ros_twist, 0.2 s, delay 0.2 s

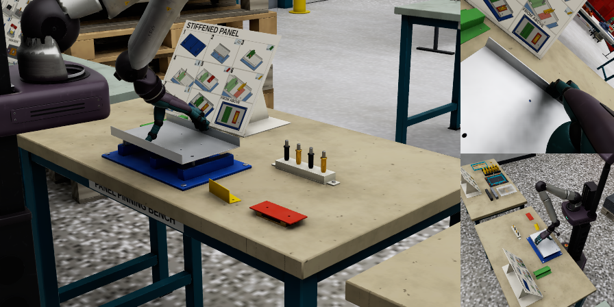R 398 158 65, 1 -1 -100, 99 15 1, 96, tips 17 -30 111, 21 130 107, 4 129 109, -12 131 104, -30 123 86. Camera -414 -1499 653, 48 81 -32, 86 -51 -2

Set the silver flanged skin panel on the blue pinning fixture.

twist: {linear: {x: 0.000, y: -0.002, z: -0.017}, angular: {x: -0.05, y: -0.02, z: 0.05}}
gripper: {position: 0.096}
thumb: {thumb_x: 0.000, thumb_y: 0.000, thumb_z: 0.000}
index: {index_x: 0.000, index_y: 0.000, index_z: 0.000}
middle: {middle_x: 0.000, middle_y: 0.000, middle_z: 0.000}
ring: {ring_x: 0.000, ring_y: 0.000, ring_z: 0.000}
little: {little_x: 0.000, little_y: 0.000, little_z: 0.000}
